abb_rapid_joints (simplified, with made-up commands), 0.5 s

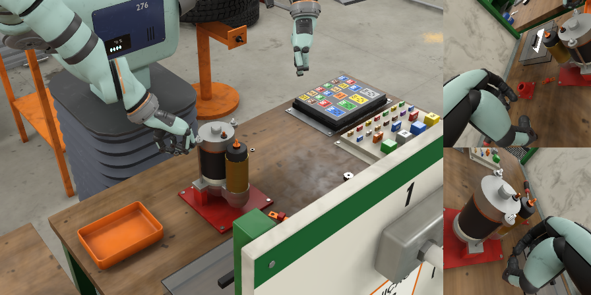R joints 139 50 -145 128 21 -14 120, 420 -102 166, 0 1 -100, 73 69 0, 1, tips 15 28 91, 15 47 92, 6 37 53. L joints 118 89 -107 124 111 -47 29, 443 213 252, 0 0 -100, -77 64 0, 15, tips 14 -20 91, 14 -59 92, 6 -37 62. Torso joints 277. Base. Camera 1133 -520 795, -64 48 -60, 62 79 -3
T_ROB_R: MoveAbsJ [138.5,50.4,-145.0,127.9,21.3,-14.5,120.3], v10, fine, tool0;
T_ROB_R: g_MoveTo 1.0;
T_ROB_R: Set_thumb [14.6,28.3,90.5];
T_ROB_R: Set_index [15.4,46.6,91.9];
T_ROB_R: Set_middle [5.6,37.3,53.1];
T_ROB_L: MoveAbsJ [117.7,89.4,-107.1,124.0,110.9,-47.4,29.3], v10, fine, tool0;
T_ROB_L: g_MoveTo 15.3;
T_ROB_L: Set_thumb [14.3,-20.0,91.0];
T_ROB_L: Set_index [14.0,-59.0,91.9];
T_ROB_L: Set_middle [5.7,-36.9,62.3];
Set_torso [276.8];
Set_base [0.0,0.0,0.0];

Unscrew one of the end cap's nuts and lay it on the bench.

T_ROB_R: MoveAbsJ [105.5,49.2,-126.9,126.8,39.7,-58.9,135.0], v300, fine, tool0;
T_ROB_R: g_MoveTo 0.0;
T_ROB_R: Set_thumb [15.5,35.2,87.3];
T_ROB_R: Set_index [15.9,41.6,89.4];
T_ROB_R: Set_middle [5.7,37.4,53.1];
T_ROB_L: MoveAbsJ [117.4,89.4,-107.3,124.1,110.3,-46.9,29.4], v10, fine, tool0;
T_ROB_L: g_MoveTo 15.7;
T_ROB_L: Set_thumb [14.3,-19.7,90.7];
T_ROB_L: Set_index [13.9,-59.1,91.8];
T_ROB_L: Set_middle [5.7,-36.9,61.7];
Set_torso [279.1];
Set_base [0.0,0.1,0.0];
